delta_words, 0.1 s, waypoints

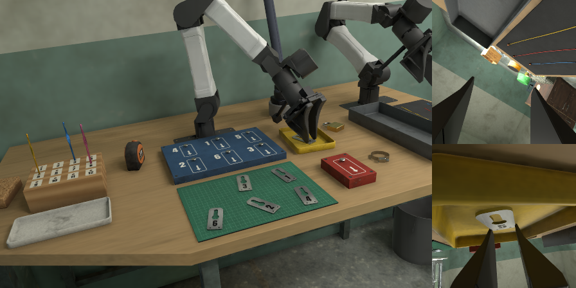R 224 417 903, 43 70 -57, 79 0 61, 29. L 565 305 972, 24 55 -80, 79 36 49, 75. Camera 431, -4 41 91, 100 9 0

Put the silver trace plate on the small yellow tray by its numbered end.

R right 1 tipaway 0 close 10
